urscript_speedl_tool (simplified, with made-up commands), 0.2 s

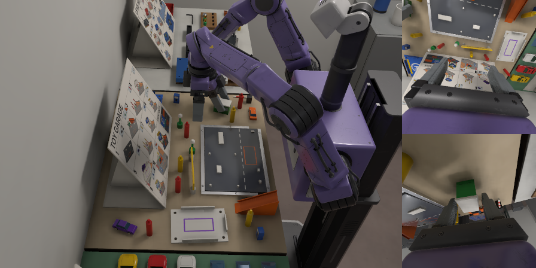R 143 1021 1233, 48 86 -15, 30 0 95, 58. L 36 788 935, 0 100 0, -1 0 -100, 94. Base. Camera 1058, 4 69 72, 100 -6 0

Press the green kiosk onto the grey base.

right: speedl(in_tool([0.005, -0.001, 0.001, -0.02, 0.01, 0.01]), a=5)
right: rq_move(206)
left: speedl(in_tool([0.000, 0.000, 0.000, 0.00, 0.00, 0.00]), a=5)
left: rq_move(0)
set_base([0.000, 0.000, 0.00])
